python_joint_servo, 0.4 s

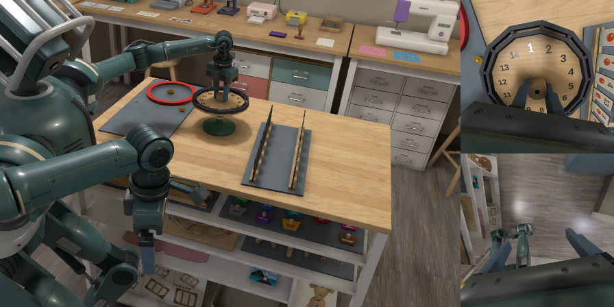R joints -7 119 26 116 -56 91 -145, 343 -337 254, 0 0 -100, 0 -100 0, 110. L joints 82 66 -66 67 -99 103 52, 489 524 135, 1 -1 -100, 79 -62 1, 31. Torso joints 313. Base. Camera 424 -905 835, 7 83 -55, 100 -3 7
right.servo_j([-0.122, 2.083, 0.446, 2.026, -0.985, 1.593, -2.532])
right.gripper.move(0.110)
left.servo_j([1.427, 1.146, -1.155, 1.175, -1.734, 1.798, 0.903])
left.gripper.move(0.031)
torso.move(0.313)
base.move(0.000, 0.000, 0.000)

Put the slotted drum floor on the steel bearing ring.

right.servo_j([-0.121, 2.082, 0.445, 2.027, -0.986, 1.593, -2.531])
left.servo_j([1.416, 1.155, -1.154, 1.184, -1.730, 1.779, 0.902])
left.gripper.move(0.001)
